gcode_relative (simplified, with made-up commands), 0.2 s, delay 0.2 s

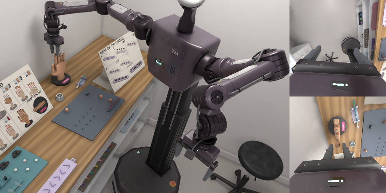R 306 -700 1083, 0 0 -100, -28 96 0, 30. L 473 410 1325, 0 0 -100, 0 -100 0, 110. Base. Camera 1032 569 2064, -60 -44 -66, -69 71 15

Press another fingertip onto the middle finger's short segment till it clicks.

T1 G91 G1 X22.7 Y26.8 Z-7.8 A0.0 B-0.1 C1.9 S30.2
T2 G91 G1 X-0.3 Y0.0 Z0.1
